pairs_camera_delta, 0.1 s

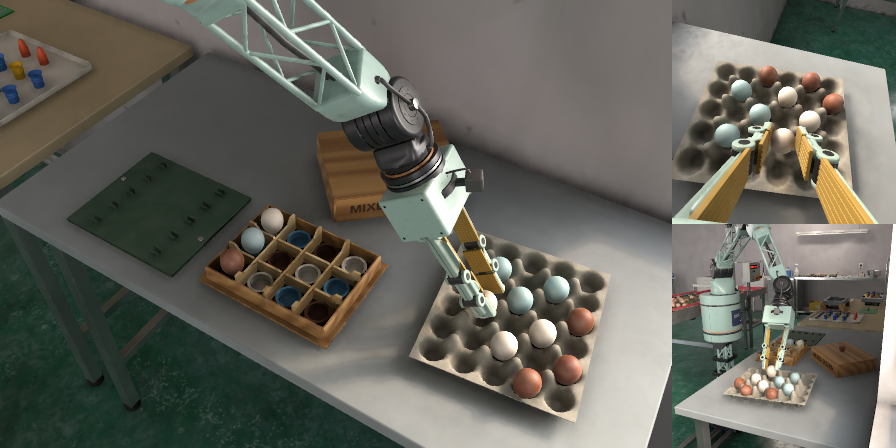R 232 107 1014, 50 75 43, -43 65 -63, 39. Base. Camera 876, 1 -69 -72

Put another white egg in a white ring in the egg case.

position x=-19 y=-31 z=-26 rotation rx=+0.0 ry=-0.2 rz=+0.3 grip=-5 | base forward=+0 left=+0 turn_left=+0.0
